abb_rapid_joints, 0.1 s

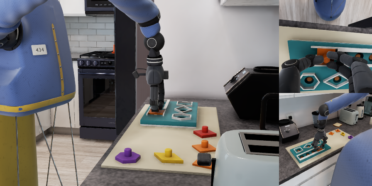R joints 114 15 -112 117 -61 13 83, 613 87 44, 0 10 -100, -32 94 9, 6, tips 0 -16 158, 15 12 159, -15 14 160. Torso joints 655. Camera 1178 -1111 370, -46 87 -19, 88 47 0
MoveAbsJ [114.0,15.1,-111.6,116.9,-60.8,12.6,82.9], vmax, fine, tool0;
g_MoveTo 6.5;
Set_thumb [0.0,-15.9,158.2];
Set_index [15.2,12.1,159.3];
Set_middle [-15.2,14.0,160.2];
Set_torso [654.8];

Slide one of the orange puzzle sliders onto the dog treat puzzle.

g_MoveTo 0.0;
Set_thumb [0.0,-12.9,157.2];
Set_index [15.2,9.2,158.1];
Set_middle [-15.2,8.8,157.6];
